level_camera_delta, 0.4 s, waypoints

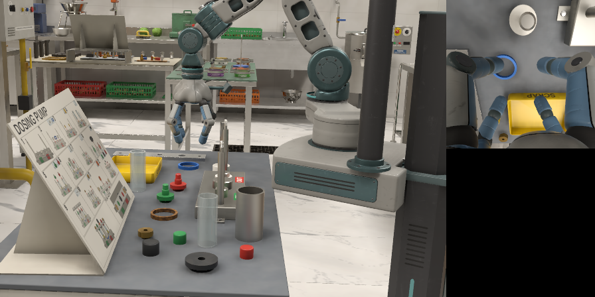R -78 358 1615, 0 100 -1, -73 0 -68, 70, tips 0 -45 157, 44 0 157, 0 44 158, -44 0 157. Base. Camera 463, 1 24 97, 100 -3 0

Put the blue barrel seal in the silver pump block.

R489531538501500501501i500500500m500501500r500500500 B500500500
